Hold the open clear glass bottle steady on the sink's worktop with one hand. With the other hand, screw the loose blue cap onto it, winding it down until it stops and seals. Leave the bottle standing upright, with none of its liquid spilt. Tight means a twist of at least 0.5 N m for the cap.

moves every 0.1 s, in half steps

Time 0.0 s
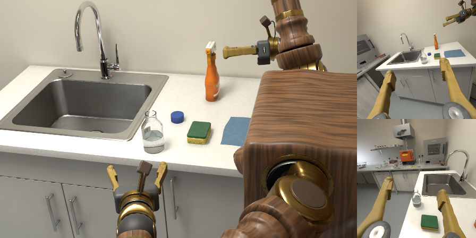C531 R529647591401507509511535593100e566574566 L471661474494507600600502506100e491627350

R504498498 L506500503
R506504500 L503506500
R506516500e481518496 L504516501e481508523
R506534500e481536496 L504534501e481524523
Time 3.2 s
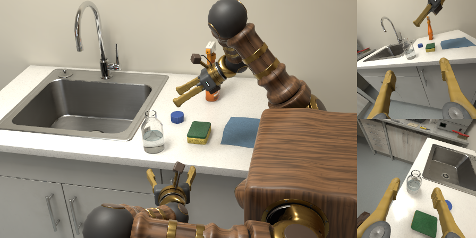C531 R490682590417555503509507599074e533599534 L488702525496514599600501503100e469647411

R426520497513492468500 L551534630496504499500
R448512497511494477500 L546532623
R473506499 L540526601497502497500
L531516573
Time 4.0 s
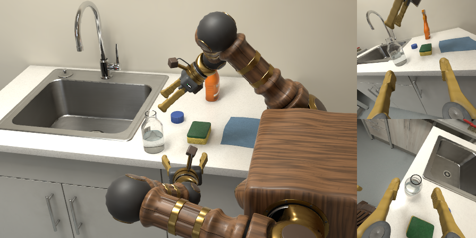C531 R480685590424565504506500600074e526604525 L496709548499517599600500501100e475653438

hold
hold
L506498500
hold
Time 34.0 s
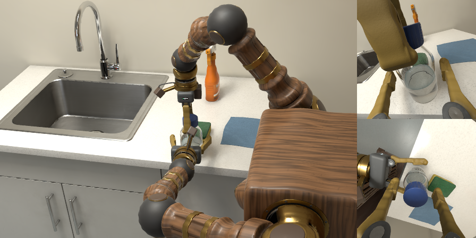C531 R500700578500600500509500600077e532599523 L501715581514517598599500486100e487681456

L511490494500498500500
L513490495
R504490498 L512488487
R504478498 L511488474e487522476
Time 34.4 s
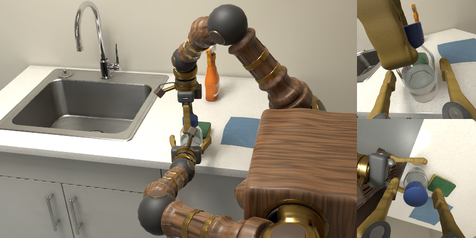C531 R500699578500600500509500600077e532599523 L501715581513517598599500487100e487679456

R508452497 L504486446e467506456
R517422488 L500480412e448488429
R535408475 L495474388e439472413
R557414457 L493462379500500500500e439466399
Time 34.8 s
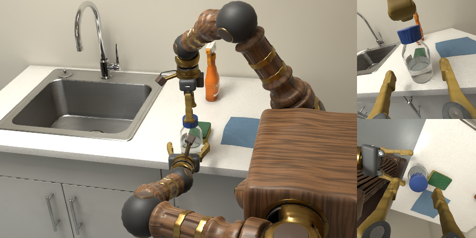C531 R503687576500600500509500600077e537596517 L499713567512517598599500488100e479672448

R566434453 L495458391
R558456459 L500462418
R542474473 L504472449
L506482476
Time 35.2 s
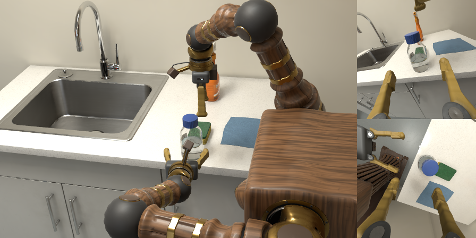C531 R512680570500600500509500600077e546592507 L497708553512518598599500488100e473663436

R510494495 L505490491
hold
hold
hold
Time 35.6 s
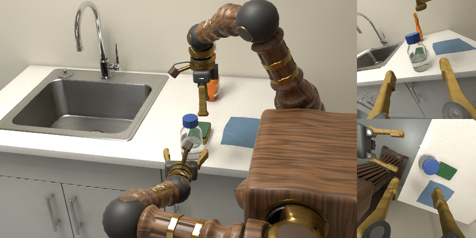C531 R512680569500600500509500600077e547592507 L497708553512518598599500488100e472663434

hold
hold
hold
hold
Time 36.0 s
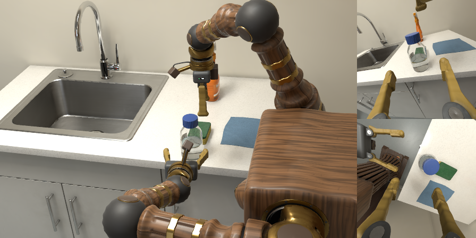C531 R512680569500600500509500600077e547592507 L497708553512517598599500488100e472663434

hold
hold
hold
hold
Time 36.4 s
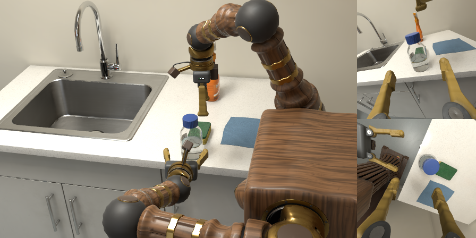C531 R512680569500600500509500600077e547592507 L497708553512517598599500488100e472663434

hold
hold
hold
hold
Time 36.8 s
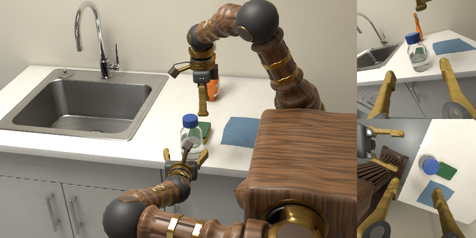C531 R512680569500600500509500600077e547592507 L497708553512517598599500488100e472663434

done
